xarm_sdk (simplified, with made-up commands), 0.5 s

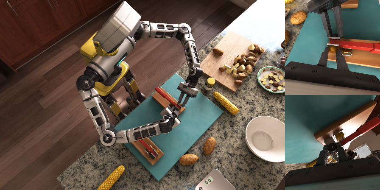R 482 -3 76, -10 74 -67, -92 19 35, 25. L 492 58 72, 7 -73 -68, -93 19 -30, 23. Base. Camera 615 -450 1191, -28 34 -90, 82 57 -4
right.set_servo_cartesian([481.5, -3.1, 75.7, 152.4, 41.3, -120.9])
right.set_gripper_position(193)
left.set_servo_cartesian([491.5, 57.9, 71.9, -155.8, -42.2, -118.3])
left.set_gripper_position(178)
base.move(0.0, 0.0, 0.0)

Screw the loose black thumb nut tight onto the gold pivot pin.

right.set_servo_cartesian([482.2, -2.4, 74.7, 135.6, 35.5, -131.4])
right.set_gripper_position(4)
left.set_servo_cartesian([490.7, 57.3, 71.0, -138.5, -37.0, -129.4])
left.set_gripper_position(0)
